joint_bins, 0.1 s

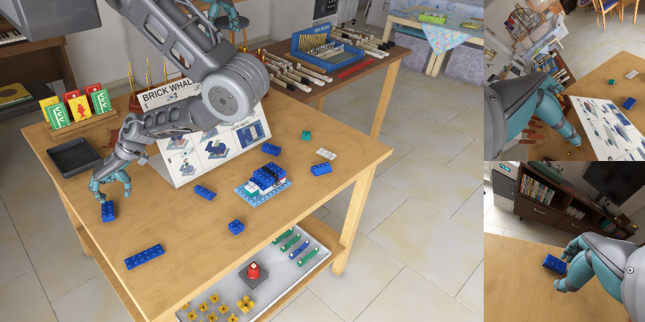R joints 35 50 -124 119 -130 41 106, -24 -166 61, 0 0 -100, -89 45 0, 48, tips 15 15 124, 24 79 125, 6 78 125, -10 40 67. L joints 69 17 -84 112 34 -97 88, 457 -50 379, 0 0 -100, -100 0 0, 96, tips 15 12 123, 21 -106 124, 4 -106 125, -13 -107 122. Torso joints 536. Base. Camera -215 -931 747, 51 59 -62, 76 -65 0

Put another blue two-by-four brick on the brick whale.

127 122 125 124 125 128 131 128 128 128 128 128 128 128 128 128 128 128 128 128 128 128 128 128 128 128 128 255 128 128 128 128 128 128 128 128 128 128 128 128 129 128 128 128
